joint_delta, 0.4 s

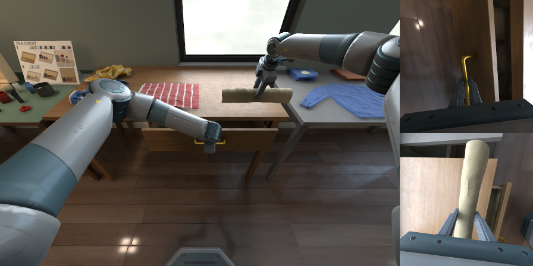R joints 106 29 -117 63 -78 64 -59, 844 -297 915, 31 0 -95, -95 0 -31, 47. L joints 89 6 -118 95 51 -67 16, 668 -44 709, 52 0 -86, 86 0 52, 12. Torso joints 602. Base. Head 0 45. Camera 141 -2 1329, 70 0 -71, 0 -100 0

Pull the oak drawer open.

R503502500504499500503490 L502500495593484447568488 B500500500 E500499
